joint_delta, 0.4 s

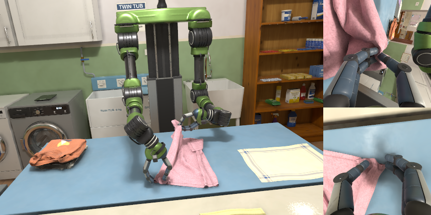R joints -3 38 52 40 -81 87, 717 -118 885, 15 0 -99, 0 -100 0, 35, tips 0 -27 146, 12 25 147, -12 26 147. L joints 9 -9 99 106 -98 92, 398 36 976, 1 -91 -41, 0 -41 91, 0, tips 0 9 145, 12 -6 146, -12 -5 146. Torso joints 678. Base. Camera 1541 -138 1458, -95 6 -31, 8 99 -6

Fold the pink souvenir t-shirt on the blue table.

R538435697553400541499t500500500i500500500m500500500 Lt500473484i500519490m500520489 B500500500
